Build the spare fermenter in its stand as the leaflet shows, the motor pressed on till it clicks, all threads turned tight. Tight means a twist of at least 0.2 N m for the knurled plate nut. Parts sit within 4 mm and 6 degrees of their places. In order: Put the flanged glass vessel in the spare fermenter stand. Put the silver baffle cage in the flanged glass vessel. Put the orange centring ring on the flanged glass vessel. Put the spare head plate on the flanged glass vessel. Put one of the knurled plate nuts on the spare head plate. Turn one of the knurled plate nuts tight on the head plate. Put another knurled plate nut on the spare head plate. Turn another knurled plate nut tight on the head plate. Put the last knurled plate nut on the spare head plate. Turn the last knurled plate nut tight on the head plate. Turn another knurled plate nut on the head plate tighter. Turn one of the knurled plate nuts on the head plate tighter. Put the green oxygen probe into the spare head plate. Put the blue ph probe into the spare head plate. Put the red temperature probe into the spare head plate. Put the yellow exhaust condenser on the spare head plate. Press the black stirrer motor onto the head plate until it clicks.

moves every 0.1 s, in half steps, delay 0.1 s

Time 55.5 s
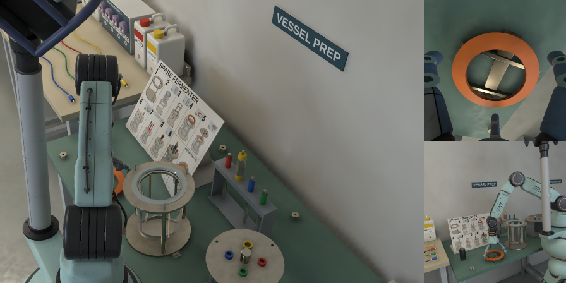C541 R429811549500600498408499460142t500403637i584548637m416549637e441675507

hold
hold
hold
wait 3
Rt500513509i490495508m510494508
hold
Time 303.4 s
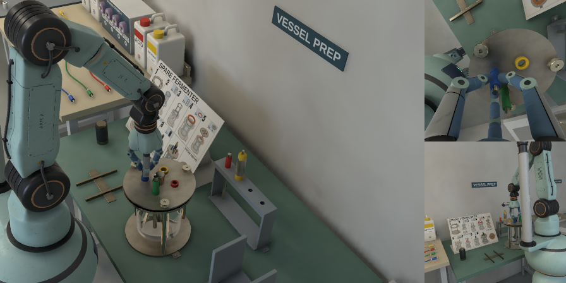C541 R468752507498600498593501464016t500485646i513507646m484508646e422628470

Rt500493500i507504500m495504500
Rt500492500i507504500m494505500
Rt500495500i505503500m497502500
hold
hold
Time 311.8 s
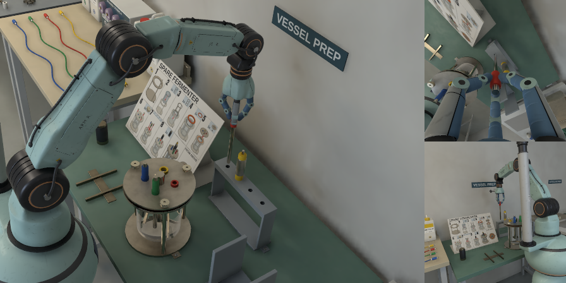C541 R530724540498600499580501440014t500486646i513508646m487508646e460647494

R466422471499512502500
R445436451499516502500
R431454436498522499500
R425468429498524499500
R425476429499524502500
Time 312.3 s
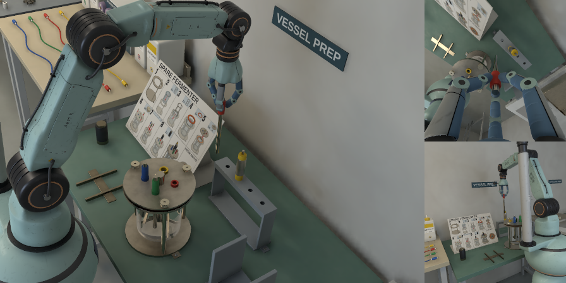C541 R517706528499600499570500428014t500486646i513508646m487508646e447637485

R424478431499524502500
R423480431500524500500m518487488
R423488429499524502500
R431512436497520501500
R444538449497516501500
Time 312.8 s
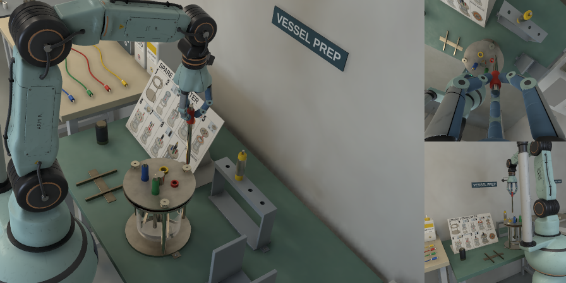C541 R498702510499600499553500415014t500486646i513508646m487508646e423628469

R466548469499512502500
R489544490
R501526498
hold
R500500500
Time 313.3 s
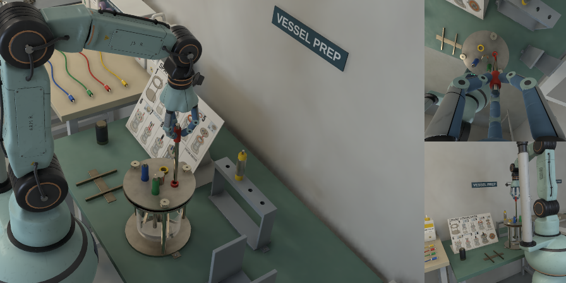C541 R490712503498600499546500411014t500486646i513508646m487507646e416627466

hold
hold
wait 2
R499508504
R497516508i481488488
R497518508
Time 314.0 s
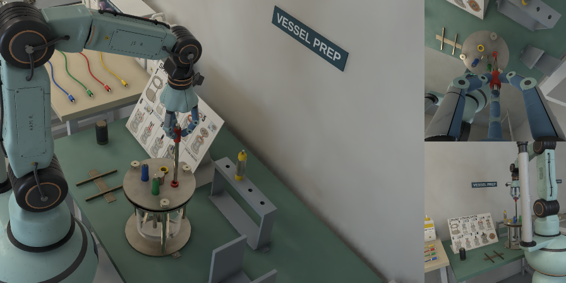C541 R490713503498600499546500411014t500486646i513508646m487507646e417627466

R499516504
R499514502
R500512500
R500508500
R500502500
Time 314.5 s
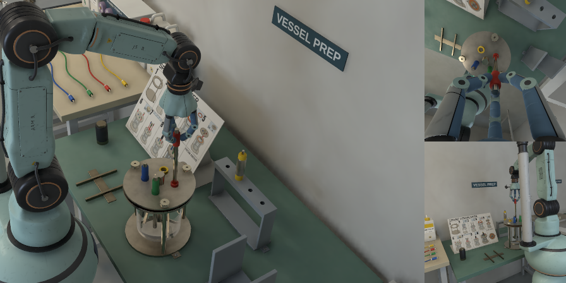C541 R489717504498600499546500411014t500486646i513508646m487507646e418627466

hold
hold
R500516500
R500534500
R502554501
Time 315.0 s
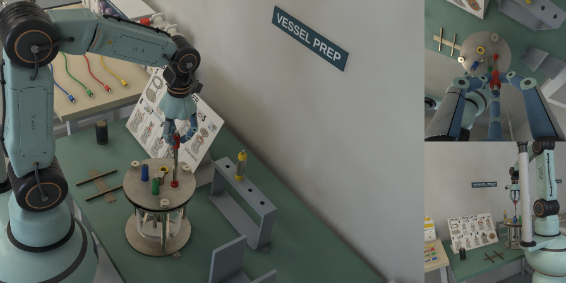C541 R489720504498600499546500411014t500486646i513508646m487507646e418627467

R502566501
R503574499
R501576498
R500574500
R502572501
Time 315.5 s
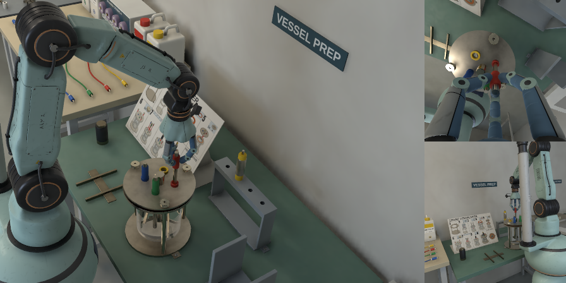C541 R490739504498600499546500411014t500486646i513508646m487507646e426628471

R503558499
R501544498
R500530500
R502520501
R502508501
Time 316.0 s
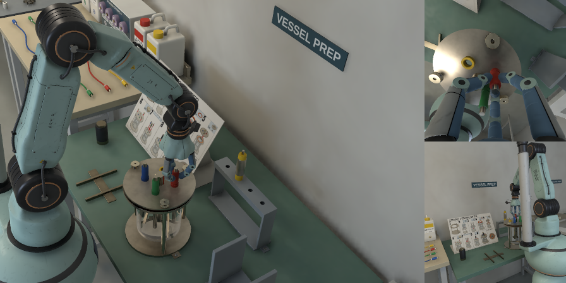C541 R490752504498600499546500411014t500486646i513507646m487507646e434630475

Ri482487488
R502504501
hold
Rt500512494i487490492m515490491
Rt500504498i495497497m505497497
Rt500499500i501501500m499500500
Rt500497500i503502500m498502500
Rt500495500i505502500m496502500
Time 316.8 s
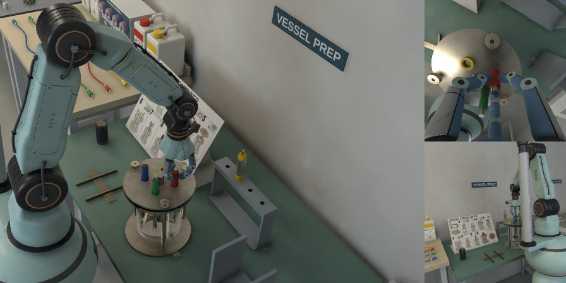C541 R490753503498600499546500411017t500484647i513508646m485508647e435631475

Rt500493500i507503500m495503500
Ri505503500m495503500
Rt500497500m498502500
hold
hold
R500476500t500494500i506503500m495503500
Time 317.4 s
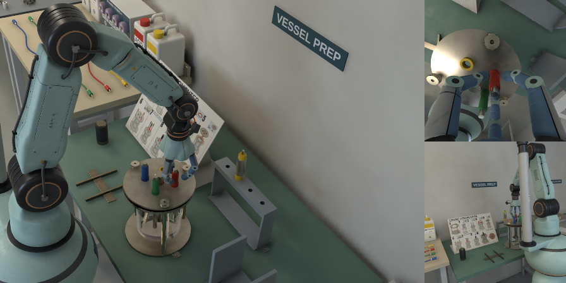C541 R490753504498600499546500411030t500477647i520512646m480512647e435631475

R500448500501502498500t500492500i507504500m493504500
R502422501503502492500
R505410504507500486500
R519422511513498475500
R535444516516500465500
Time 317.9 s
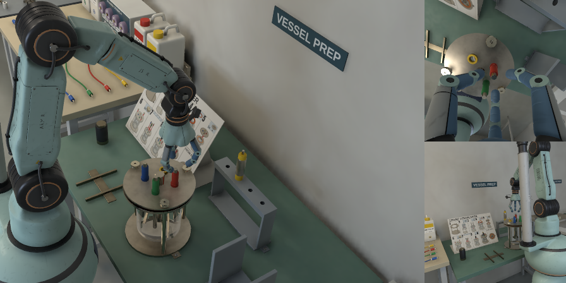C541 R491738504504600502545500411045t500469647i526515646m473515647e424628469

R544468520519500464500
R550480526519500464500
R565488531515500469500
R580490538512500477500
R592492545508500484500
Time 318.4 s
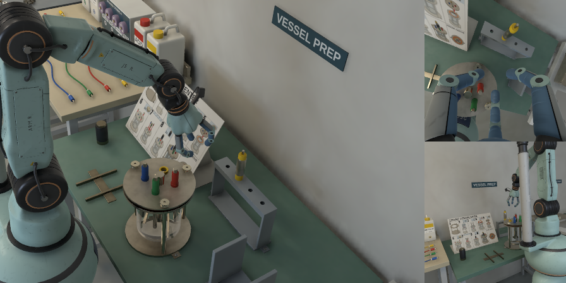C541 R505728511535592517546500411046t500469647i527516646m473516647e417627466

R596494546
R587496543494500511500
R576500537486500527500
R563508531482500534500
R552516527481500536500
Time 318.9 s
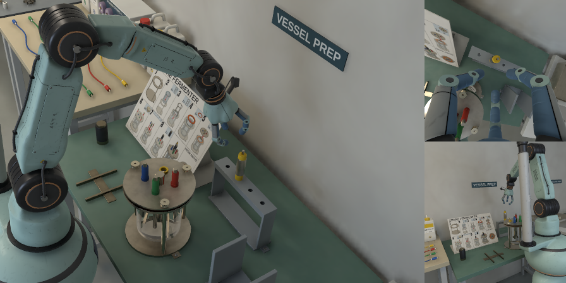C541 R528727523531594515546499411046t500469647i527516646m473516647e439632477

R541530521483500536500
R533542516484500533500
R520548509488500523500
R509544505493500514500
R502524501
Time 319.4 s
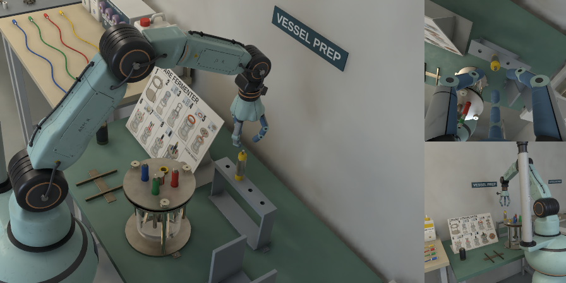C541 R538736528501600500546499411046t500469647i527516646m473516647e464648490

hold
R498500499
hold
hold
hold
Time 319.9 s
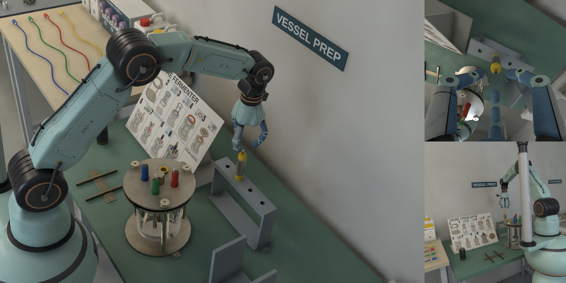C541 R538739528498600499546500411046t500469647i527516646m473516647e466650491

hold
R502520501
R503542503
R503554503
R504558501
R502554501
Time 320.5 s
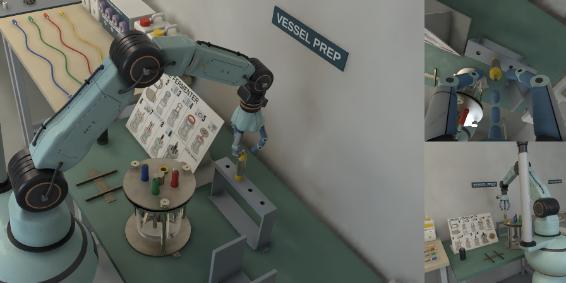C541 R539746528498600499546500411046t500469647i527516646m473516647e468652492

R500544500
R500524500
hold
hold
hold
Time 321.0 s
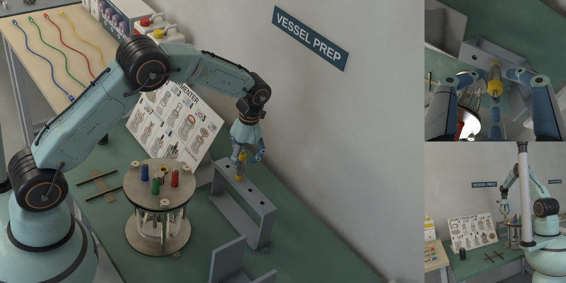C541 R539755528498600499546500411046t500469647i527516646m473516647e471655493

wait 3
Rt500505500i497498500m504497500
hold
Rt500505500i497498500m504497500
Rt500505500i497498500m504498500
Rt500505500i497498500m504498500
Rt500505500i497498500m504498500
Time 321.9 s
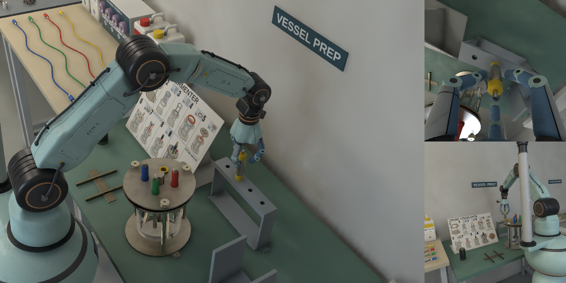C541 R539755528498600499546500411036t500475647i524514646m477513647e471655493

Rt500505500i497498500m504498500
Rt500505500i497498500m504498500
Rt500503500i497498501m501500500
Rt500499500i496498501
Ri496498500
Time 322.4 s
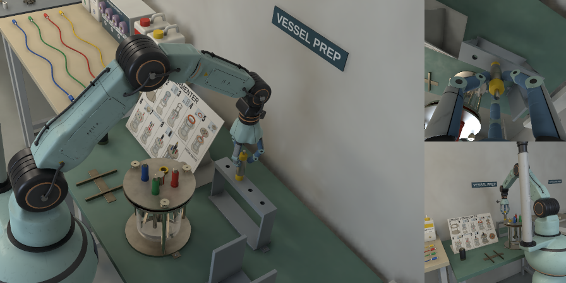C541 R539755528498600499546500411026t500482647i520511646m481511647e471655493

Rt500507497i493496496m509495496
Rt500513495i488493493m515491493
hold
Rt500512495i487493493m515491492
Rt500511495
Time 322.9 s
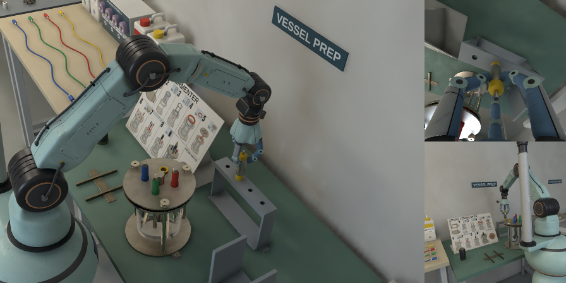C541 R539756528498600499546500411023t500483646i517510646m482511647e471655493

hold
hold
R500478500
R498454499
R498432499
R494420498t500512495i486493493m516490492
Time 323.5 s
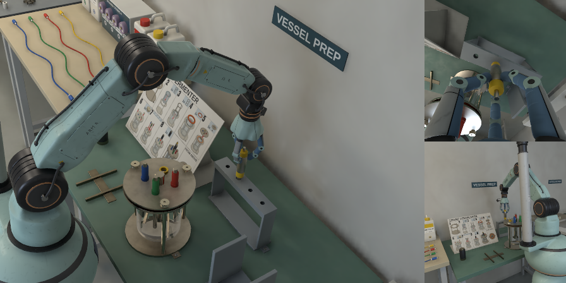C541 R539751528498600499546500411022t500483646i517510646m482511646e469653492

R474416495t500513494i484492491m518489490
R450420491t500515493i482491490m520488489
R426436487t500515492i481490489m521487488
R410456484
R403468481
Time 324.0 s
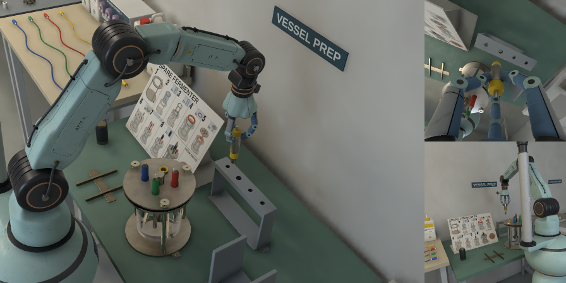C541 R529731526499600499546499411022t500484646i517510646m483511646e457642487

R401474480
R400478482499498502500
R402478483
R400480482
R403488481
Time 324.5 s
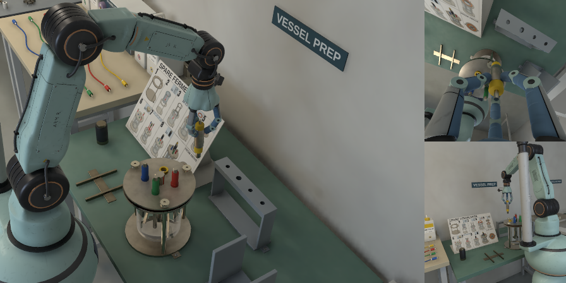C541 R502723521499600499547499412022t500484646i517510646m483511646e434631477

R413514482
R429538486
R460548492
R487542500
R497526501i481491490m521488488
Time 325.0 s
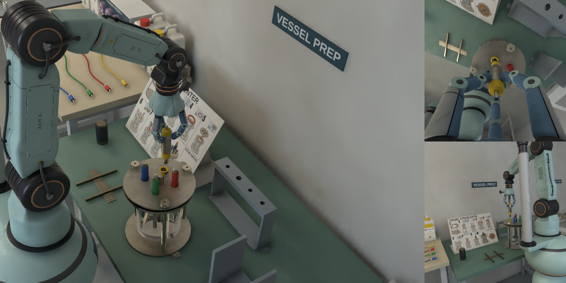C541 R482729516499600498547499412022t500484646i517510646m483511646e421627469

hold
hold
hold
hold
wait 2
R499508497
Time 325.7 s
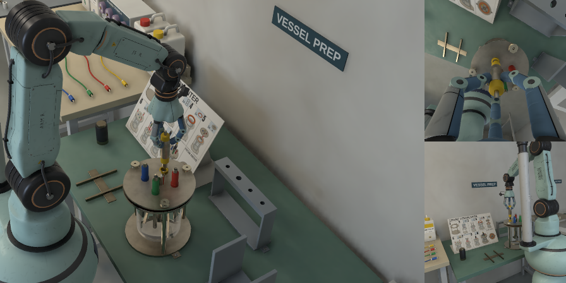C541 R481732517498600498547499412022t500484646i517510646m483511646e423628470

R497516497
R496518499
R498516499
R500510500i480492490
hold
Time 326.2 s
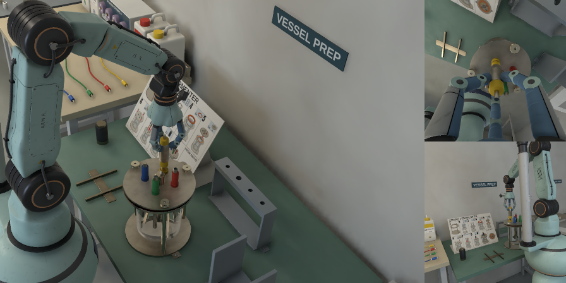C541 R481736516499600498547499412022t500484646i517510646m483511646e424628471

hold
hold
R500506500
R502514501
R504518501
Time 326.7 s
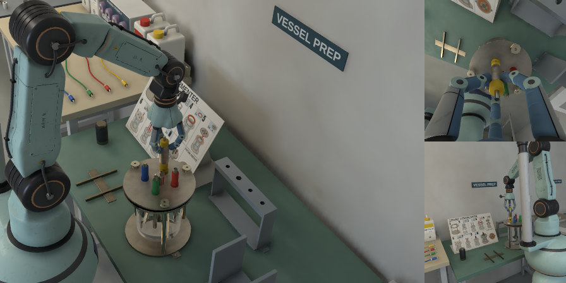C541 R481737516498600498547499412022t500484646i517510646m483511646e424628471

R504516501
hold
R500502500
hold
hold
Rt500507497i490496495m511494495
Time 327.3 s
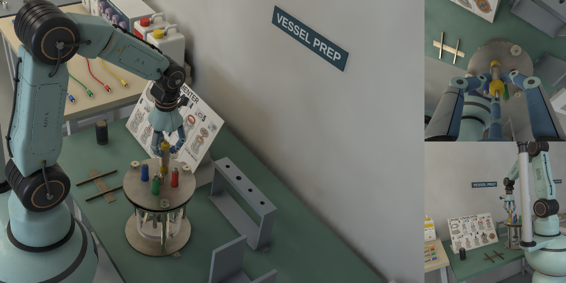C541 R481740516498600498547499412022t500484646i517510646m483511646e426628473

Rt500499500i499500500m501500500
Rt500498500i502501500m498501500
Rt500496500i503502500m497502500
Rt500492500i506503500m494503500
Rt500491500i506503500m494502500
Rt500494500i503501500m497501500
Rm500499500
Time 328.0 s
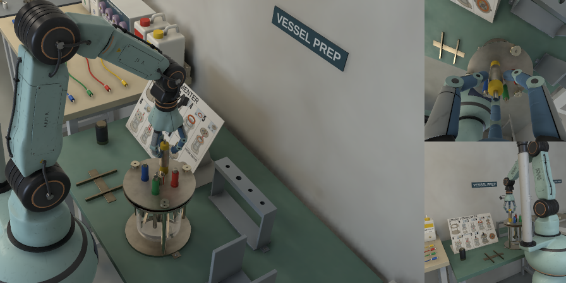C541 R481740516498600498547499412036t500476646i522513646m477514647e426628473

hold
hold
R500476500t500487501i511506500m489506500
R498450499
R497422501503500499500t500489500i510506500
R493410508503498497500
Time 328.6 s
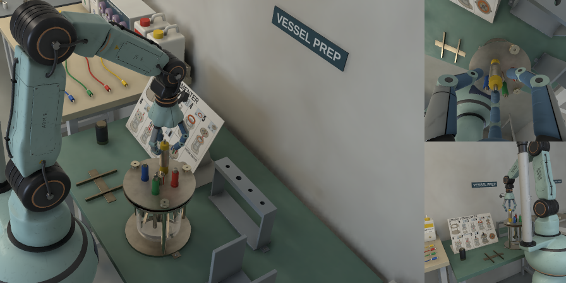C541 R481735516499600498547499412054t500464647i530517647m470517647e423628471

R473436535509496493500
R454472566515496486500
R445510578521494482500
R443536580526494481500
R443548580531492485500
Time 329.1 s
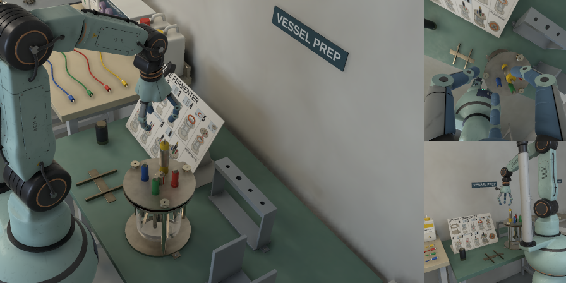C541 R475721527507599507549503413064t500460646i535520647m466520647e414627463

R444550580532490486500
R445552578529492489500
R444554580525490494500
R446554581519488500500
R444554580513490505500
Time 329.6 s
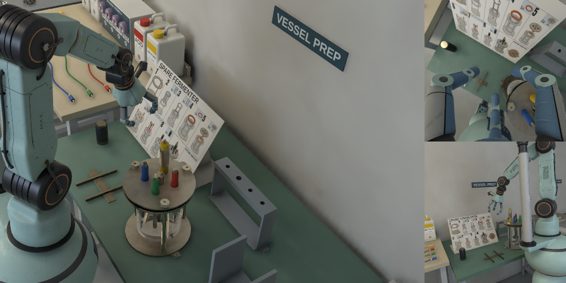C541 R458736551519592535558519421064t500460646i535520647m466520647e417627465

R444554582511490504500
R443554584509488503500
R444556582507488505500
R444554582507488505500
R443554584498488506500
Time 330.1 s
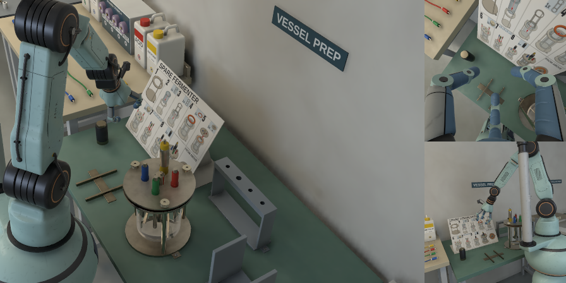C541 R445748571513589544564526428064t500460646i535520647m466520647e423631487

R444554582485490507500
R445556585474490508500
R445556585467490510500
R446558581465492509500
R452562577464492506500
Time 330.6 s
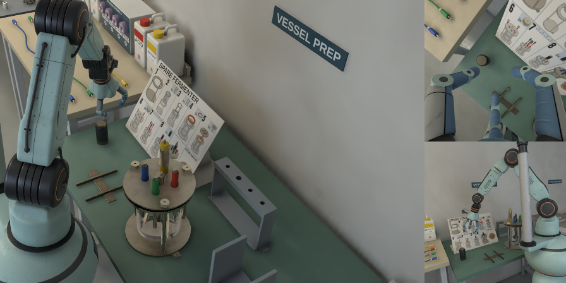C541 R428764595503596529570519431064t500460646i535520647m466520647e423644515

R461572565466492505500
R468580550471494505500
R481570531480496502500
R493552513492498499500
R499526502
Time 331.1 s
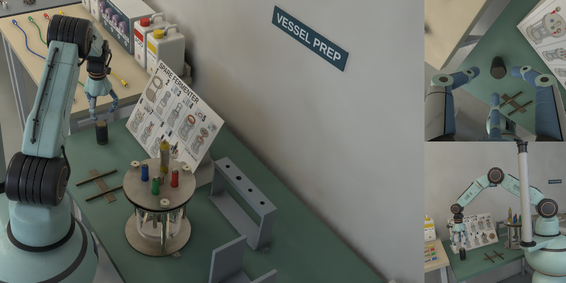C541 R418784610498600499574501432064t500460646i535520647m466520647e419670540

hold
hold
hold
hold
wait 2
R505500493
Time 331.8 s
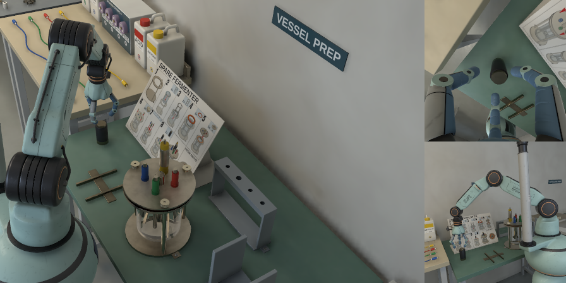C541 R418787610499600499574500432064t500460646i535520647m466520647e419672542

R507498486
R508496484
R507498486
R505498491
hold
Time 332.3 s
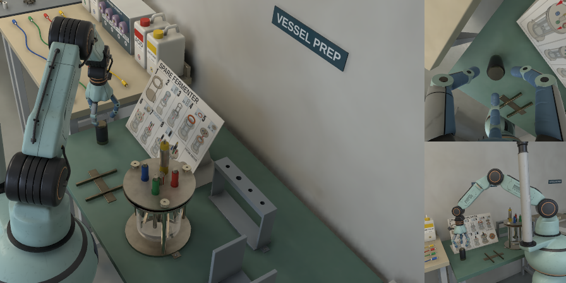C541 R419786607499600499574500432064t500460646i535520647m466520647e420669540

hold
hold
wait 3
R500514500
R499530502
R499542502
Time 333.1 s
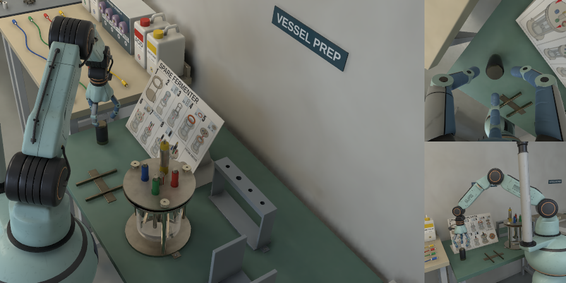C541 R420787607499600499574500432064t500460646i535520647m466520647e420670540

R500546500
R500540500
R500530500
R500516500
hold
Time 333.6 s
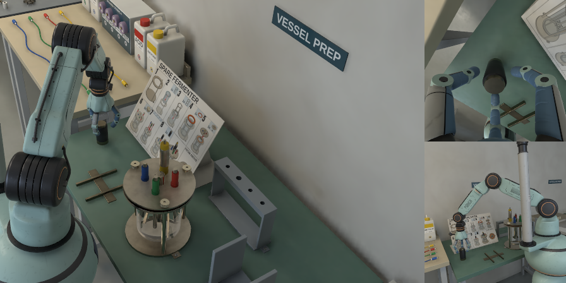C541 R419798607498600499574500432064t500460646i535520647m466520647e420676544

hold
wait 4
Rt500505500i496497500m505497500
hold
Ri496498500
Rt500505500i496498500m505497500
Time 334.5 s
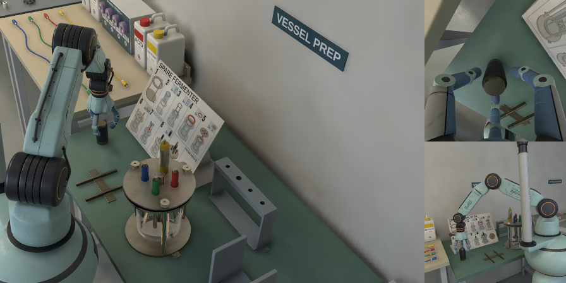C541 R419799607498600499574500432056t500464646i532518647m469518647e420676544

Ri496498500m505497500
Rt500504500i496498500m505497500
Rt500504500i496498500m505497500
Rt500504500i496498500m505497500
Rt500504500i496498500m502499500
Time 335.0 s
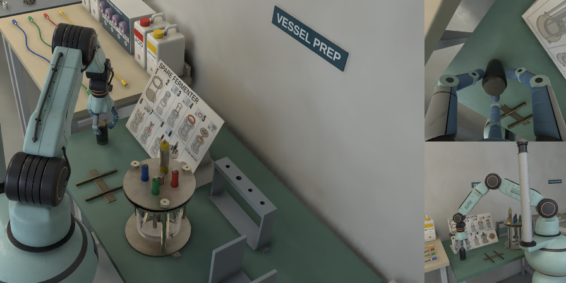C541 R419799607498600499574500432044t500470646i526515647m475514647e420676544

Rt500499500i496498500m500500499
Ri496497500m500500499
Rt500518493i479488490m524486488
Rt500536481i461477470m542476469
Rt500545468i452472449m550471448
Rt500542471i454473454m548472453
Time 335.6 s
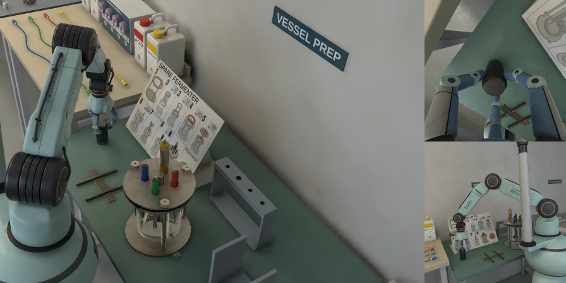C541 R419799607498600499574500432037t500473646i522513646m478514646e420676544

Rt500537477i458476463m543473462
Rt500533481i460477468m541474467
Rt500537477i457475461m544472460
Rt500541473i454473455m547470453
R500488500t500542470i453473451m548470449
R501470498
